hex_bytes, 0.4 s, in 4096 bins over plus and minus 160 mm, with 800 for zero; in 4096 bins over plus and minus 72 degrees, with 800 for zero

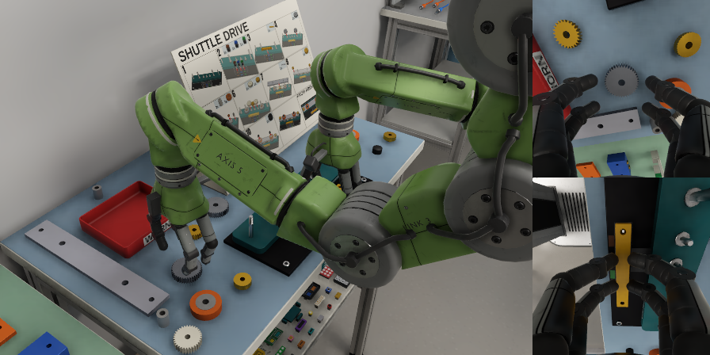R 128 595 744, 2 100 -1, -84 2 55, 9, tips 18 -10 145, 18 15 145, -18 14 145, -18 -11 145. L -124 597 605, 0 100 0, 65 0 -76, 54, tips 18 35 146, 18 -35 147, -18 -35 147, -18 35 147. Base. Camera 1530, 1 59 80, 100 -2 0

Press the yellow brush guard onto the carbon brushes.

8007F9812800800800FFF8017578848008F98DC8008E48CD8007188D480E808866800800800923800800800800800800800800800800800800800800800
